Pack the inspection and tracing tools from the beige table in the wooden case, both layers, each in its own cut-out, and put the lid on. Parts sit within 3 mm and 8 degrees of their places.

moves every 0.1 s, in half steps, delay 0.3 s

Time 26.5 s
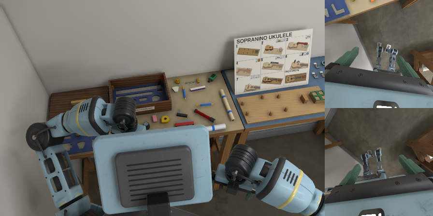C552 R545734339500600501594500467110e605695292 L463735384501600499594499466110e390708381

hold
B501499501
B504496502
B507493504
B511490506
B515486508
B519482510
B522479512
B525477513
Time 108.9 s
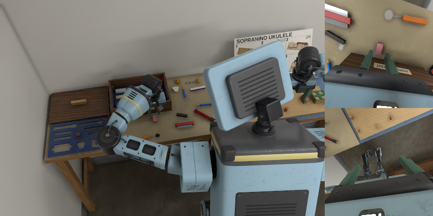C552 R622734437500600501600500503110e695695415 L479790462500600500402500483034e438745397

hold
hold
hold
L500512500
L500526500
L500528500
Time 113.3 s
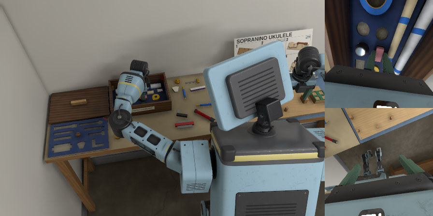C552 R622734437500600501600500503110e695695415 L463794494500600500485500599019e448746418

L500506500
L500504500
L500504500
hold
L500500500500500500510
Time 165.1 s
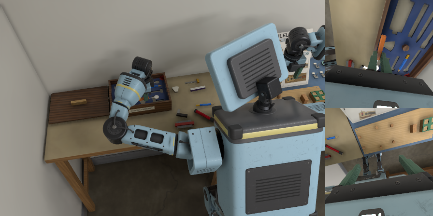C552 R622734466500600501599500514110e697695452 L469773483500600499482501598011e446739413

L499534600
L498546572503502501500
L495544541
L496534517
L498522505
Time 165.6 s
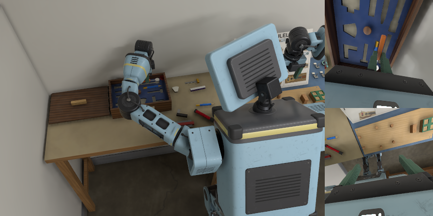C552 R622734466500600501599500514110e697695452 L469780512500600499485501599011e458737437

L498514501
hold
hold
hold
hold
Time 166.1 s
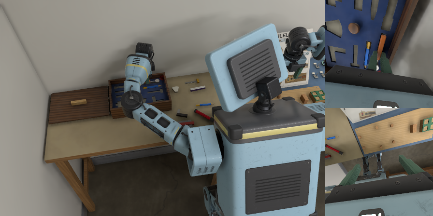C552 R622734466499600501599500514110e697695452 L469785515499600500485500599011e458740439

hold
L500502500
hold
L500504500
L500508500
L500508500
L500506500
L500506500
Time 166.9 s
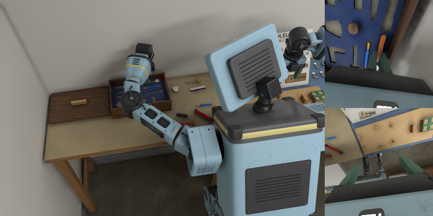C552 R622734466499600501599500514110e697695452 L469786515499600500485500599011e458740439

hold
L500506500
L500506500499500503500
L500504500499500503510
L500504500498500501504
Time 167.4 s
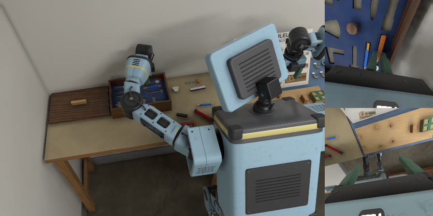C552 R622734466499600501599500514110e697695452 L469787515500600500485500599011e458740439

hold
hold
hold
hold
hold
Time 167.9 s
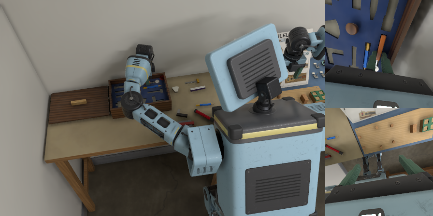C552 R622734466499600501599500514110e697695452 L469788515499600499485500599015e458741439

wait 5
L500500500500500500493
hold
hold
hold
L500496500500500500497
L500492500501500502497
L500490500500502504500
L499492498498502510500
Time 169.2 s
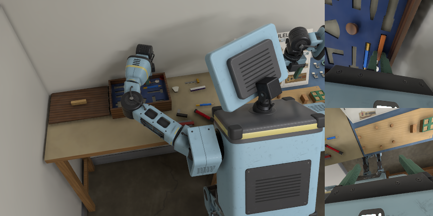C552 R622734466499600501599500514110e697695452 L469788515499600499485500599011e458740439

L499496498498500512500
L500498500
hold
hold
hold
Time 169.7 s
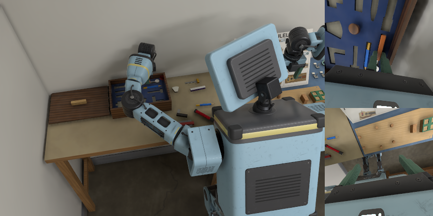C552 R622734466499600501599500514110e697695452 L469786514492600499485500599011e459739440

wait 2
L500502500
L500504500500502500500
L500506500
L500506500
L500504500
L500504500
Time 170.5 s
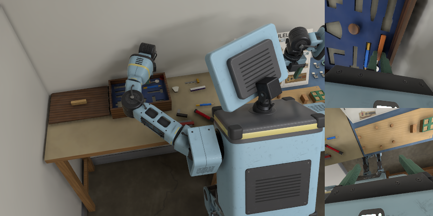C552 R622734466499600501599500514110e697695452 L469787514492600499486500599011e459740440

hold
hold
hold
L500500500500500500504
hold
hold
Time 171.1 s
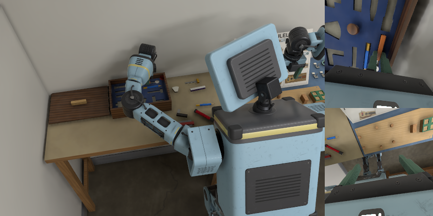C552 R622734466499600501599500514110e697695452 L469787514492600499486500599011e459740439

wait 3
L502492499
L503480497500504500500
L505464485500514500500
L507454471497526499500
L513448453498540496500
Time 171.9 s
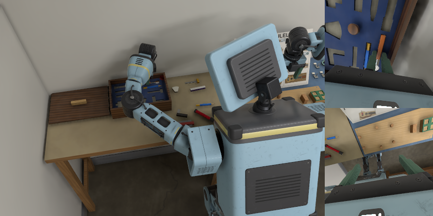C552 R622734466499600501599500514110e697695452 L469785514492600499487500599015e459739439

L514444440498550494500
L515444433498556494500e474484454
L515448433498560494500e477484455
L517452437498558494500e480490458
L516456439498552494500e484490461
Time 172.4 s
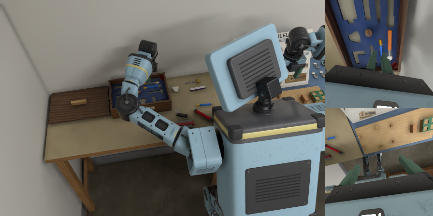C552 R622734466499600501599500514110e697695452 L472771501495600500527501596015e453735429

L510466452498542496500e488496470
L508478466499530498500e492500482
L504490483497516499500e498500494
L502496495e500500500
Le500500500
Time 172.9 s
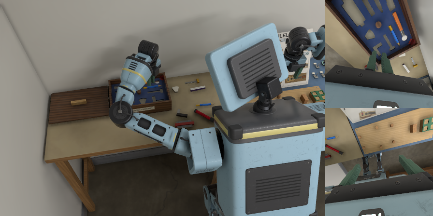C552 R622734466499600501599500514110e697695452 L476760487499600501565500576015e449733420

hold
hold
B499502498
B498507495
B497513492
B495519489
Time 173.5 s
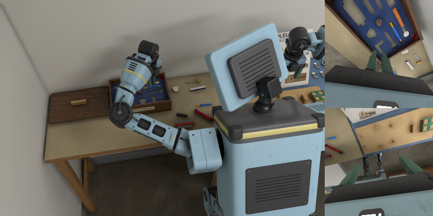C552 R622734466499600501599500514110e697695452 L476760486499600500567500574015e449733420

L496502500 B494524486
B494527483
B493530481
B492533479
B492535478
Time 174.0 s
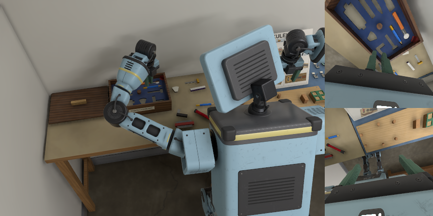C552 R616734461499600501599501510110e690695443 L472760487499600500570501572015e441733423

B492536477
B491535477
B491534478
B492533479
B493531481
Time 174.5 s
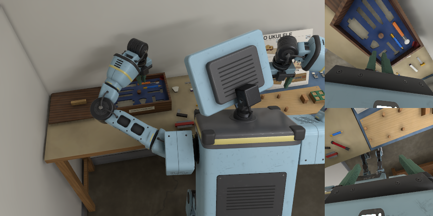C552 R605734452500600501600500502110e676695427 L463760490499600500576501565015e426733429

B494528483
B494524485
B495519488
B496514491
B498509494
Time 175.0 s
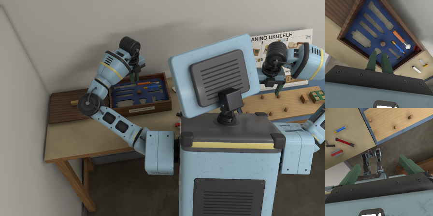C552 R593734444500600501600500494110e664695415 L455760494499600500580500560015e414733434

hold
hold
hold
hold
hold
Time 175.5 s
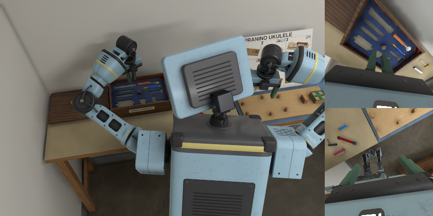C552 R590734442500600501600500492110e660695412 L452760495500600500582500558015e411733436

hold
hold
L508502494500496500500
L519506488500492500540
L538512476500482500540
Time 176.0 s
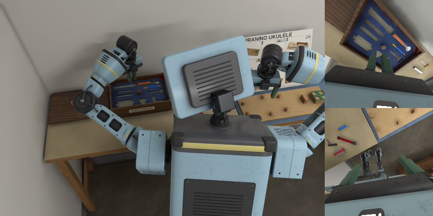C552 R590734442500600501600500492110e660695412 L453760495499600500582500558015e411733436

L556518462500472500531
L576524449500464500500
L590530441500458500500
L595532437499454498500e517490519
L597534436499454498500
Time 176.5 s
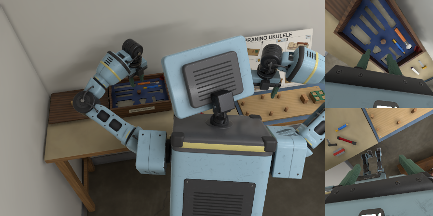C552 R590734442500600501600500492110e660695412 L463763488499600500571500571056e412734437

L597534436499454498500
L597534436499454498500
L595536437499454498500e550484546
L594542439499454498500e558482550
L590548441499456498500
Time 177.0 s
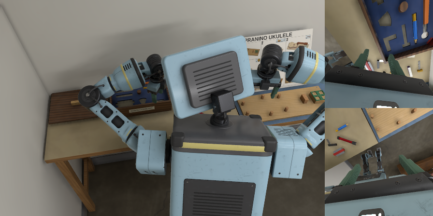C552 R590734442500600501600500492110e660695412 L489772471500600500535500594056e420731446

L582550446499462498500
L560548462500472500500
L539544475500482500500
L519534488499490498500
L507524497
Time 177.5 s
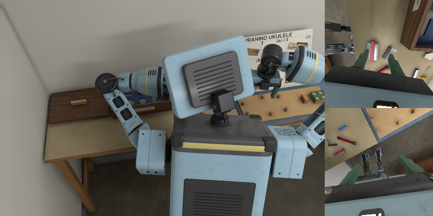C552 R590734442500600501600500492110e660695412 L513784455500600500496500600056e437729459

L502512499
hold
hold
hold
hold
